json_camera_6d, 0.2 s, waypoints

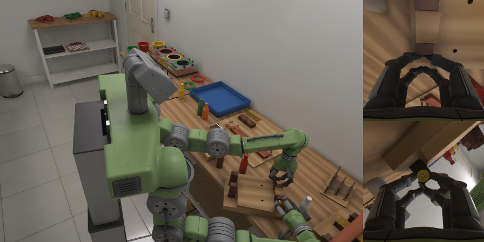R 426 337 1061, -2 -35 94, -75 -61 -25, 24, tips 18 -20 146, 18 20 146, -18 7 144, -18 -7 144. L 438 273 1164, -5 80 59, -98 -15 12, 6, tips 18 11 144, 18 -11 145, -18 -4 146, -18 5 145. Base. Camera 961, 4 -80 -59
{"right": {"position": [0.426, 0.337, 1.061], "rotation": [-0.659, 0.709, 0.251, -0.752, -0.611, -0.246], "gripper": 0.024, "thumb": [0.018, -0.020, 0.146], "index": [0.018, 0.020, 0.146], "middle": [-0.018, 0.007, 0.144], "ring": [-0.018, -0.007, 0.144]}, "left": {"position": [0.438, 0.273, 1.164], "rotation": [-0.188, 0.575, -0.796, -0.981, -0.154, 0.120], "gripper": 0.006, "thumb": [0.018, 0.011, 0.144], "index": [0.018, -0.011, 0.145], "middle": [-0.018, -0.004, 0.146], "ring": [-0.018, 0.005, 0.145]}, "base": [0.000, 0.000, 0.000]}

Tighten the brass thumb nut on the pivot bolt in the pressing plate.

{"right": {"position": [0.413, 0.331, 1.060], "rotation": [-0.071, 0.958, 0.279, -0.978, -0.122, 0.168], "gripper": 0.017, "thumb": [0.018, -0.015, 0.145], "index": [0.018, 0.013, 0.144], "middle": [-0.018, 0.007, 0.144], "ring": [-0.018, -0.007, 0.144]}, "left": {"position": [0.438, 0.273, 1.164], "rotation": [-0.192, 0.574, -0.796, -0.980, -0.155, 0.124], "gripper": 0.000, "thumb": [0.018, -0.027, 0.116], "index": [0.018, 0.041, 0.094], "middle": [-0.018, 0.048, 0.088], "ring": [-0.018, -0.047, 0.090]}, "base": [0.000, -0.001, 0.000]}
